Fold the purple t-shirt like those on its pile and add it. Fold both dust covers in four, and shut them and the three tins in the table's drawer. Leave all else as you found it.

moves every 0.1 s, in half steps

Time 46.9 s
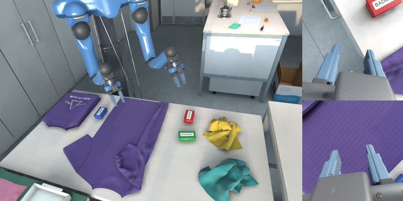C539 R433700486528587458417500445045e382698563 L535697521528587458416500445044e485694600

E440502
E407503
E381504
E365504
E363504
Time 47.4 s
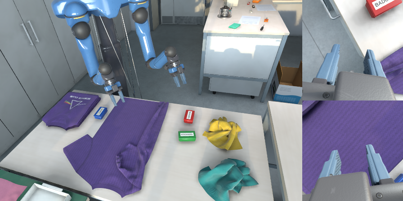C539 R433700486528587458417500445045e382698563 L535697521528587458416500445044e485694600

E374504
E397504
E430503
hold
hold
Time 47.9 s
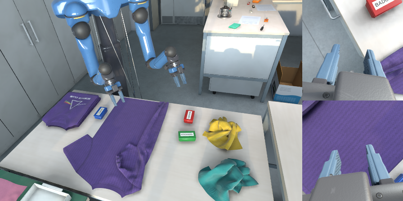C539 R433700486528587458417500445045e382698563 L535697521528587458416500445044e485695600

hold
hold
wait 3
B499497498
B495490493
B490482487
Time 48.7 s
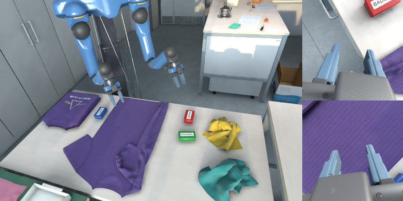C539 R432700486527587458416500445045e379698563 L534698521527587458416500445044e483694599

B489480486
B493487491
hold
hold
hold
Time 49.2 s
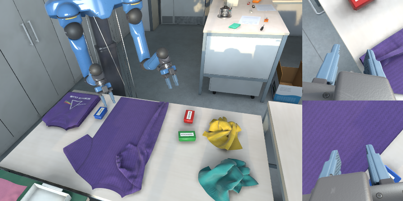C539 R419700485526586457415500448045e371698564 L522697517527586457414501448044e476694597

hold
hold
hold
hold
hold
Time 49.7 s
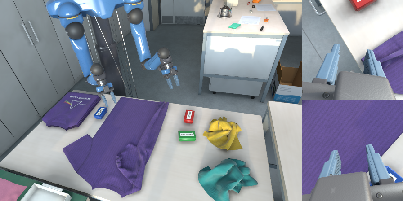C539 R420700485526587457415500448045e372698564 L523697517526587457414501448044e476694597

hold
R500500498 L500502502
R485502485502504500500 L486504509502504500500
R469502471502510500497 L471508517504510500500
R462504460504514502500 L461512520504514502500
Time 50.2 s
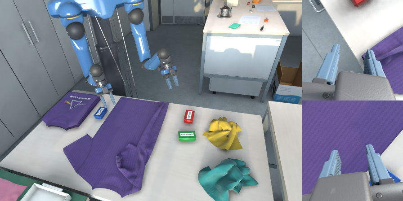C539 R417700482525587457413501451045e372698562 L521698519525587458413501451044e475695599

R458508454504516502500 L455516524504516502500
R454510448504518502500 L451518528506516502500
R450510446506518502500 L445520530506518502497
R444512444506520502500 L435522529508520502500
R442514442506522502497 L429524531508522504500
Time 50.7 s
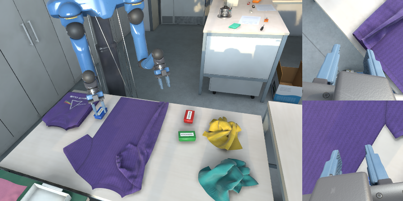C539 R404703467516590459406501466042e373697554 L506704526516590459406502467041e469698609

R440516441506522504500 L425524529508522504500
R440516443506524504500 L421524527508522504497
R440518445506524502500 L417526525508524502500
R440520447508524502500 L415526522508524502500
R440520449506522502500 L411526520510524502500
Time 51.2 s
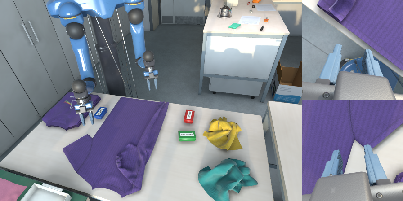C539 R387709452505593463401500488039e373694542 L483711534505593464401501488038e463698621

R442522452504518502497 L409526518510524500500
R444524456506516500500 L407526516510524500500
R448526460506516500496 L407526514510524500497
R452526462504514500500 L407526512508522500500
R453526464504514500500 L407524510508520500500
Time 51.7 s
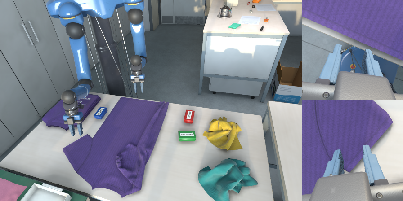C539 R372716439499595468400500504035e369690532 L457718538499596472401502511035e464698625

R455526468504514500500 L412522508508520500500
R459526472504512500500 L414520506508520502500
R463526476504512500500 L420518505508518502500
R467524481502510500500 L428516501506514500497
R473518483502510500500 L438514499504512500500
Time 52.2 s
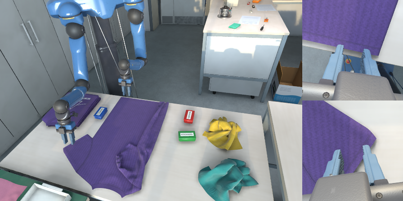C539 R361723432495596472401500516035e366687526 L434724540495598480404501528032e464698620

R478516489502508500500 L448512500504512500500
R488508494 L470506501
R496502498
L500498500500500502500
hold
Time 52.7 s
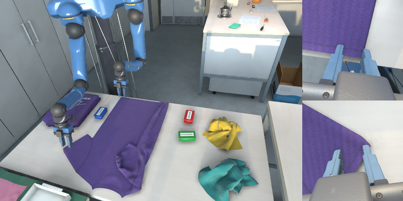C539 R358726430494596473402500520035e365686524 L427726540494598482406500533032e462698617

L500500500
R500504498 L498504498
R498508496 L498508498
R496510494 L496512498
R494510492 L496514498
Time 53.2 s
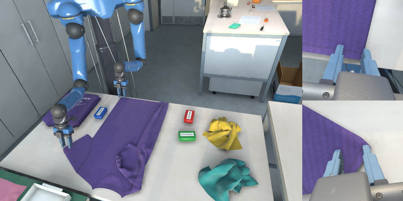C539 R358727429494596473402500519035e365685523 L427727539494598482406500533032e462698617

R496510494 L498512498
R498510494 L498508498
L498504498
hold
hold
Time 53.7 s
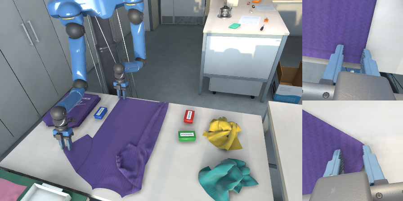C539 R357729428494596473402500519035e365685523 L426729539494598482406500533032e462698617

hold
hold
hold
R498500500
R498498500 L498500500
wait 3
R500502500 L500500500
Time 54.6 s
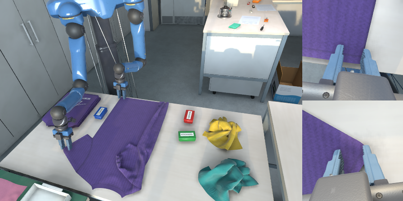C539 R357729428494596473402500519035e365685522 L426729539494598482406500533032e462698617

R500504500 L500504500
R500506500 L500506500
R500506498 L500506500
R500506498 L498504498
R498506498 L498504498
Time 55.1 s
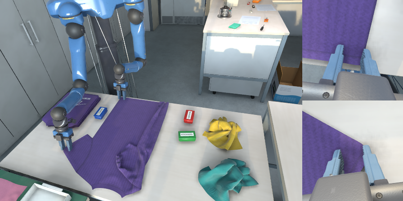C539 R357731427494596473402500519035e365685522 L426731538494598482406500533032e462698617

R498506498500500500497 L500504500
R500506498 L500504500
R500510498500500500490 L500504500500500500493
R500510498500500500490 L500506500
R500508500
